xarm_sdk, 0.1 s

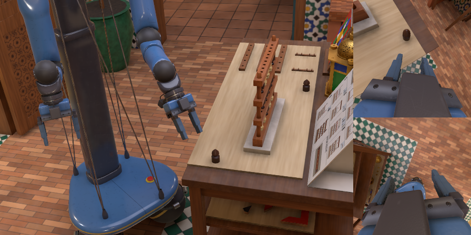R 417 -358 968, 27 -11 -96, -39 -92 0, 94. L 659 -12 934, 62 -6 -78, -10 -100 0, 48. Base. Camera 1723 -819 1890, -68 48 -55, 62 78 -8
right.set_servo_cartesian([416.6, -358.1, 967.5, -179.9, -17.0, -23.2])
right.set_gripper_position(850)
left.set_servo_cartesian([659.0, -11.6, 933.9, -179.9, -38.4, -5.5])
left.set_gripper_position(431)
base.move(0.0, 0.0, 0.0)

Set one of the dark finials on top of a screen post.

right.set_servo_cartesian([416.5, -358.0, 967.6, -179.9, -17.0, -23.2])
left.set_servo_cartesian([676.3, 2.1, 933.0, -179.9, -44.5, -5.5])
